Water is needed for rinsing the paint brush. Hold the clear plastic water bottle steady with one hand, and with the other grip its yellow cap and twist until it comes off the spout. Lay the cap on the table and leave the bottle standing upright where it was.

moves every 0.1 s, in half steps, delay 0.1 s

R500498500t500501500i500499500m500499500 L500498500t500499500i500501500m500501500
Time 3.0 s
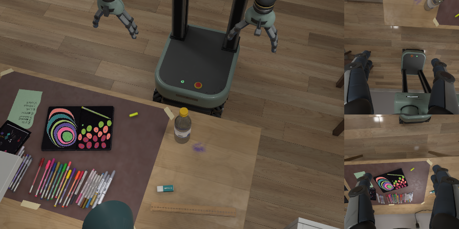C561 R453735466500600500596500472126t500425646i512574647m488574647e461682489 L570723442500600500404500528126t500575645i512426647m488426647e573672465

R502498500500504500500t500512500i500488500m500488500 L500502500t500488500i500512500m500512500
R504500499500510500500 L498506500498502502500i500512500m500512500
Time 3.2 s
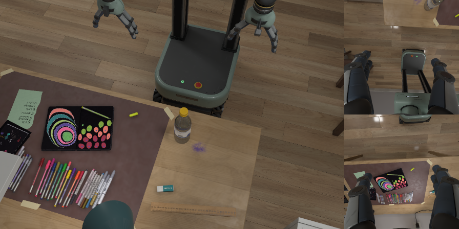C561 R453735466500600500596500472126t500426646i512573647m488573647e461682489 L570723442500600500404500528126t500574646i512427647m488427647e573672465

R509502491498524500500t500510499i500490499m500490499 L496514499491502505500t500489500i500511500m500511500
R514504484498538500500t500507499i500490499m500490499 L494524501487504508500t500493500i500509500m500509500
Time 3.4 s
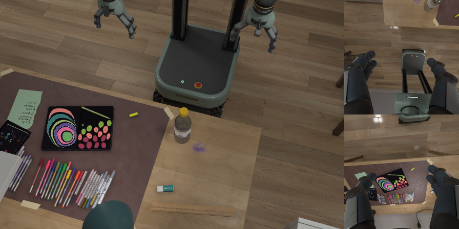C561 R454735466500600500595500469109t500436646i512562647m488562647e462682488 L570724442500600499404500528110t500564646i512437647m488437647e573673465

R522506475496556501500t500506500i500489500m500489500 L492540499480506511500t500494500i500504500m500504500
R527508465496572501500t500506500i500488500m500488500 L490552497476508515500i500504500m500504500
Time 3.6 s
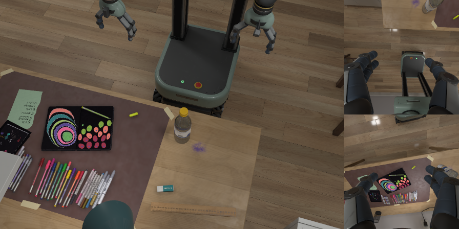C561 R455735465500600499590500457100t500440645i512557646m488557646e462682488 L569726442497600495404499529101t500560646i512442647m488442647e573675467

R535512456494592499500t500506500i500488500m500488500 L485566494469510518500t500500501i500504500m500504500
R544514450492610497500t500507500i500488500m500488500 L481578493464510523500t500486502i500515501m500515501
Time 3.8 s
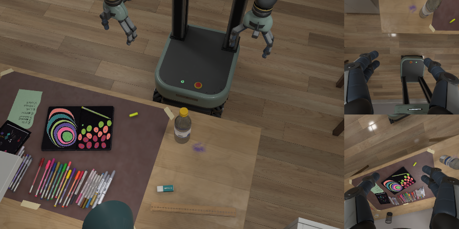C561 R457736461499600498578500438089t500444646i512550647m488550647e465683486 L568731441492599487405497532097t500558646i512443647m488443647e575679471

R550516445490622497500t500508500i500488500m500488500 L475586490460512525500t500497500i500504500m500504500
R555518443489626494500t500509500i500488500m500488500 L471588488458512526500t500482499i500512500m500512500
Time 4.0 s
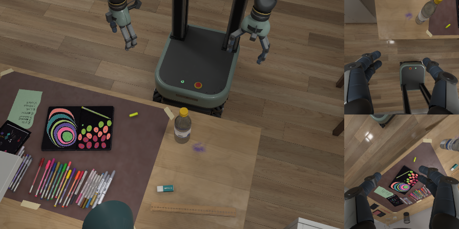C561 R461738457499600496553497416078t500448646i512543647m488543647e468684483 L566738440485596477407494536084t500552648i512451647m488451647e577686476

R557518443489628492500t500509500i500495500m500495500 L470588486456512526500t500506498i500493499m500493499
R559518444487630490500t500509500i500495500m500495500 L466586483456512526500
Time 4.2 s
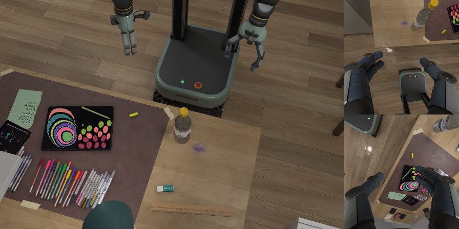C561 R466739452498600493518494402066t500453646i512536647m488536647e472685480 L563746439476591466409491540075t500546647i512454647m488454647e579695482

R560516446488630488500t500509500 L465584479456514526500
R562518446488630486500t500501500i500498500m500498500 L463582477458514526500
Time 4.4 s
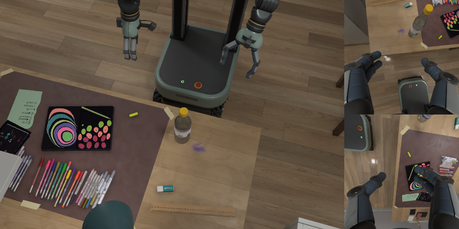C561 R471741447498600491480490403059t500458646i512534647m488534647e476687477 L560754437468584456411490545090t500554646i512447647m488447647e580705487

R564518449488628484500t500511498i500490498m500490498 L461582474458514526500i500498500m500498500
R566518449488628482500t500505500i500499500m500499500 L458580472458512526500
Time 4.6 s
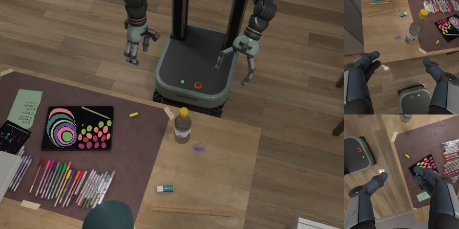C561 R477743442498599488444489418055t500461646i512533647m488533647e481688474 L557761435460575448414489550094t500556646i512445647m488445647e582715491

R568516451489628480500t500505500 L456580469456512526500
R567518453489628478500 L454578467456512526500
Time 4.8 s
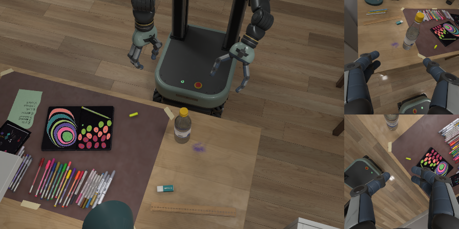C561 R482744437498599486417490445046t500466645i512529646m488529646e485690471 L553768432452564440417489555095t500556646i512445647m488445647e583725493

R571518454489628476500 L452578465456512526500
R573518456490628474500 L451576463458512526500
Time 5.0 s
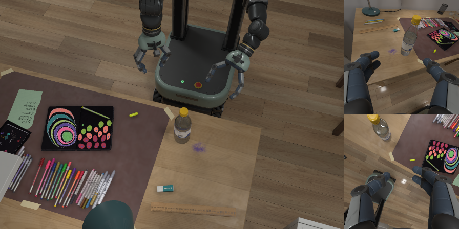C561 R488746433498599483402495481048t500467645i512532647m488532647e490691468 L548774429445552435420490560095t500556646i512445647m488445647e583736494

R575518456490628472500 L449574460458512526500
R577518458490626470500 L447570458458512526500
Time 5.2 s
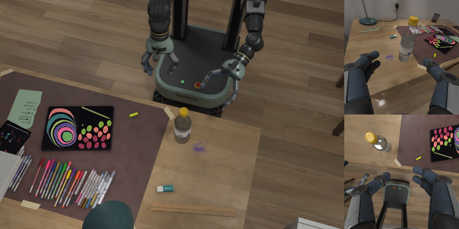C561 R495748429499598481402502519048t500467645i512532647m488532647e495693466 L544781426438539431424491564095t500556646i512445647m488445647e582747492

R572518464490618470500 L451564459460510525500
R565516469492606473500 L455554463463510521500
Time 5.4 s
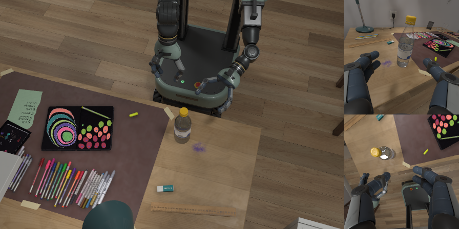C561 R502750425499598478416511553048t500467645i512532647m488532647e501695464 L539787422433525430427494568095t500556646i512445647m488445647e581759489

R556512476493590475500 L462544468467508518500
R545508480495574479500 L467534473474506514500
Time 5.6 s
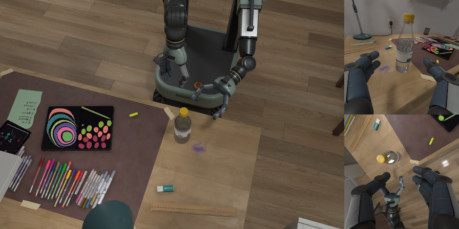C561 R507751422500597476438519576048t500467645i512532647m488532647e505696462 L535791419430513430429496570095t500556646i512445647m488445647e579769485

R535506485496554483500 L477524480482504512500
R522504489497536490500 L484514488487504508500
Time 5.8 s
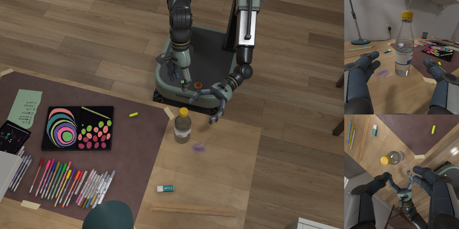C561 R511752421501597474457523587048t500467645i512532647m488532647e509697461 L532794416428505430430499572095t500556646i512445647m488445647e578777481

R511502495499520494500 L489506494
R506500499 L494502497
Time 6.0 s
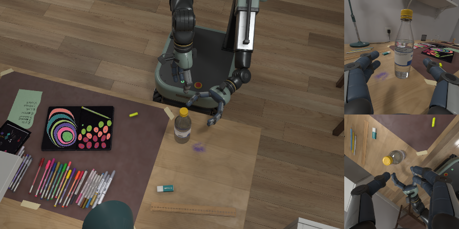C561 R513752420501596474466525591048t500467645i512532647m488532647e511698460 L531795415428501431431500572095t500556646i512444647m488445647e577781479

hold
hold
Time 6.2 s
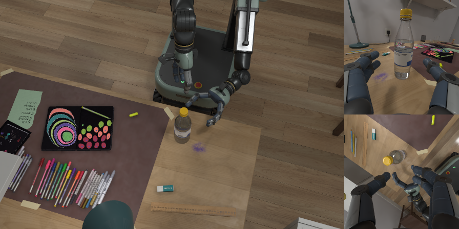C561 R513752420501596474469525591048t500467645i512532647m488532647e511698460 L531796415427500431431500573095t500556646i512444647m488445647e577783479

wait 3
R498496502
L498496502
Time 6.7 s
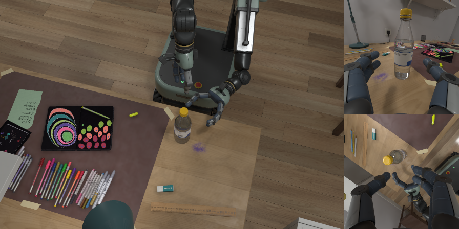C561 R514753420501596474468525591048t500467645i512532647m488532647e511698460 L531796415427500431431500573095t500556646i512444647m488445647e577783479

hold
hold
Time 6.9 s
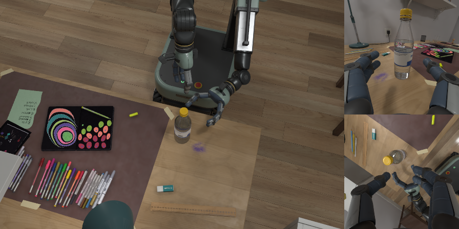C561 R513752420501596474468525591048t500467645i512532647m488532647e511698460 L530795415427500431431500573095t500556646i512444647m488445647e577783479

hold
L491500493t500498500
L478500485t500490500i500506500m500506500
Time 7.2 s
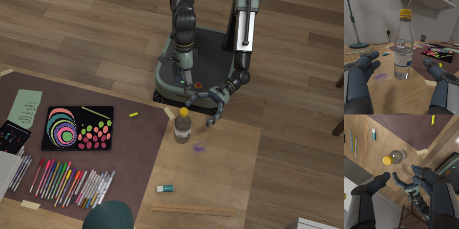C561 R513752420501596474468525591048t500467645i512532647m488532647e511698460 L530795415427500431431500573095t500556646i512444647m488445647e576782479

L458502468t500497500i500504500m500504500
L440502453t500489500i500508500m500508500
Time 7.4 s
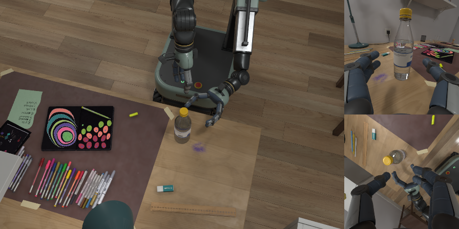C561 R513752420501596474468525591048t500467645i512532647m488532647e511698460 L529796414427500431431500573091t500553646i512445647m488445647e575783478

L424502439t500502500i500501500m500501500
L417500430500502500500t500495500i500507500m500507500
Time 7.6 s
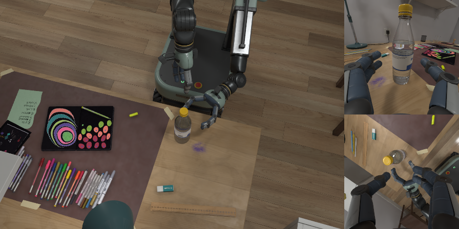C561 R513752420501596474468525591048t500467645i512532647m488532647e511698460 L524796410427500431431500573084t500550646i512449647m488449647e571783474

L417500430t500502500i500504500m500504500
L425498433t500491500i500512500m500512500
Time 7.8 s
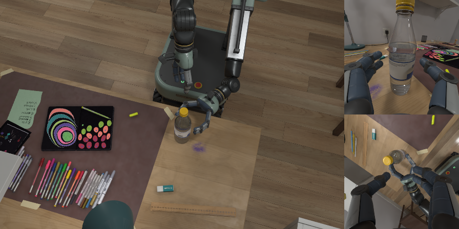C561 R513752420501596474468525591048t500467645i512532647m488532647e511698460 L517796404427500432432500573081t500549646i512451647m488451647e565784468

L441498447t500491500i500512500m500512500
L459498464t500491500i500511500m500511500
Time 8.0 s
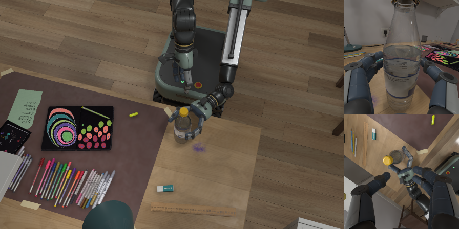C561 R513752420501596474468525591048t500467645i512532647m488532647e511698460 L510796398427500432432500573074t500547646i512456647m488456647e560785462

L478498483i500505500m500505500
Lt500496500i500503500m500503500
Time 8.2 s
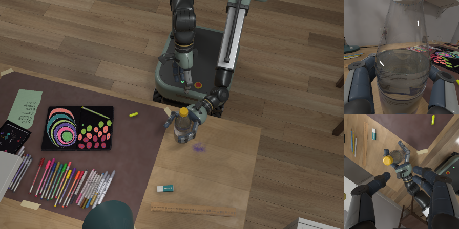C561 R513752420501596474468525591048t500467645i512532647m488532647e511698460 L506796394427500432432500573059t500540646i512464647m488464647e556785458

hold
Lt500488497i500510498m500510498
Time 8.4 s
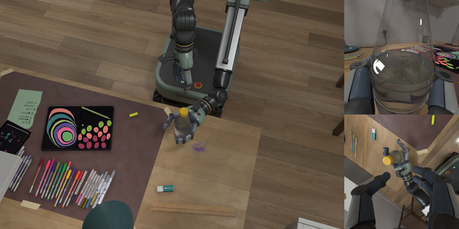C561 R513752420501596474468525591048t500467645i512532647m488532647e511698460 L505796393427500432432500573055t500538646i512466647m488466647e555785457

Lt500495500i500505500m500505500
Lt500488500i500512500m500512500
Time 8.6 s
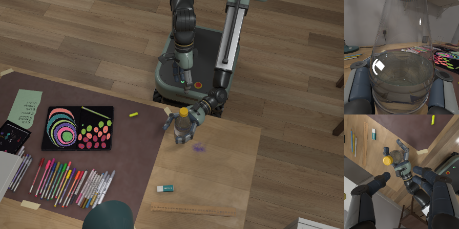C561 R513752420501596474468525591048t500467645i512532647m488532647e511698460 L505796394427500432432500573049t500534645i512468646m488468646e555785457

Lt500490501i500510501m500510501
Lt500495500i500502500m500502500
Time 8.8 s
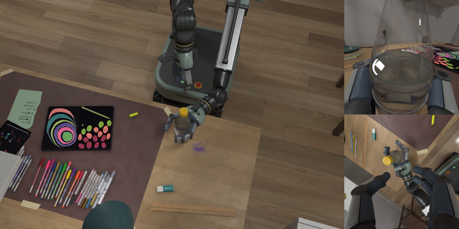C561 R513752420501596474468525591048t500467645i512532647m488532647e511698460 L505796394427500432432500573039t500529645i512473646m488473646e555785457

Lt500489496i500508497m500508497
Lt500480490i500515493m500515493
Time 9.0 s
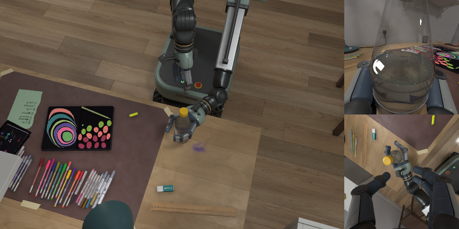C561 R513752420501596474468525591048t500467645i512532647m488532647e511698460 L505796394427500432432500573027t500523645i512479647m488479647e555785457

Lt500476488i500520492m500520492
Lt500484492m500514495
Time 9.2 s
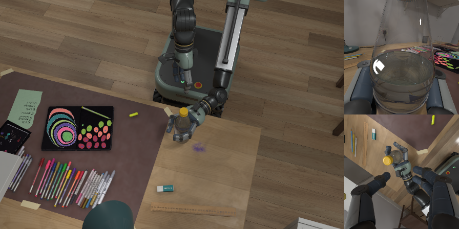C561 R513752420501596474468525591048t500467645i512532647m488532647e511698460 L505796394427500432432500573013t500514642i512484644m488484644e555785457

Lt500488496i500513496m500513496
Li500510498m500510498
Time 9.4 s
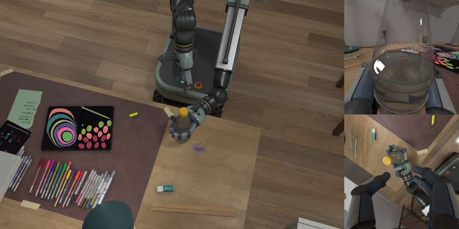C561 R513752420501596474468525591048t500467645i512532647m488532647e511698460 L505796393427500432432500573000t500505637i512493640m488493640e555785457

Lt500489496m500509498
Lt500487495i500510498m500510498
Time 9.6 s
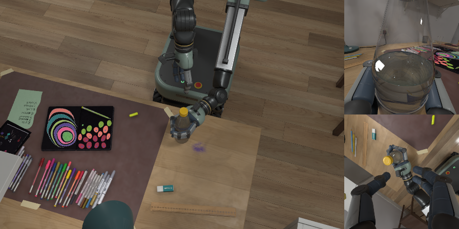C561 R513752420501596474468525591048t500467645i512532647m488532647e511698460 L505796393427500432432500573000t500504638i512496640m488496640e555785457

Lt500487494i500511496m500511496
Lt500486494i500512496m500512496
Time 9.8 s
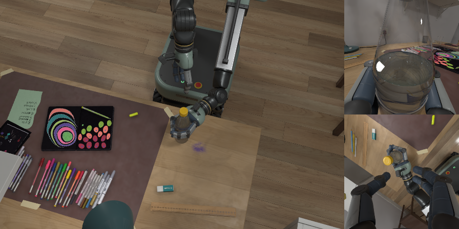C561 R513752420501596474468525591048t500467645i512532647m488532647e511698460 L505796393427500432432500573000t500503638i512496641m488496641e555785457

hold
Lt500485493i500512495m500513495
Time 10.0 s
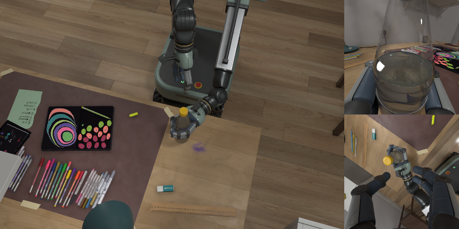C561 R513752420501596474468525591048t500467645i512532647m488532647e511698460 L505796394427500432432500573000t500503639i512497642m488497642e555785457

R500500500t500503500i500498500m500498500 L500498502498500500500
R500502500t500506499i500495499m500495499 L499498504496500499500
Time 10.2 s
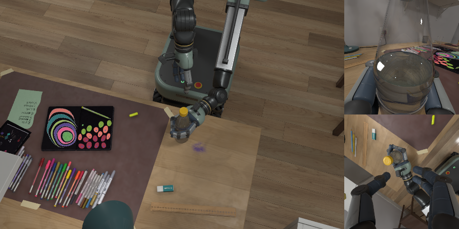C561 R513752420501596474468525591048t500467645i512532647m488532647e511698460 L505796394427500432432500573000t500503639i512497642m488497642e555785457

R500508500t500501500i500499500m500499500 L501496508492500501500
R498516498i500501500m500501500 L500496514486500500500
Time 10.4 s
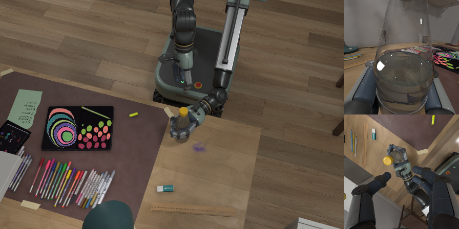C561 R513753420501596474468525591044t500469645i512530646m488530646e511698460 L505796394427500432432501573000t500503640i512497642m488497642e555785457

R499524496502500498500 L499496520480500499500
R497532493 L498498528476500499500
